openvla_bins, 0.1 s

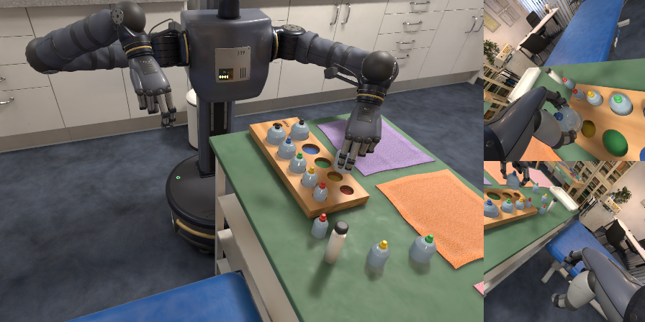R -194 -111 800, -6 78 63, 53 56 -64, 57, tips 15 11 124, 24 83 125, 6 83 125, -10 40 66, -21 39 60. L 255 -8 813, -5 78 63, 33 -58 74, 43, tips 15 -15 125, 24 -74 126, 7 -74 126, -10 -42 56, -22 -42 51. Base. Camera 600, 5 -78 -63

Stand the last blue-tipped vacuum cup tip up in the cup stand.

128 128 128 128 128 128 152 128 128 128 128 128 128 128 128 128 128 128 128 128 128 128 123 120 137 128 130 130 76 128 128 128 128 128 128 128 128 128 128 128 128 128 128 128 128 128 128
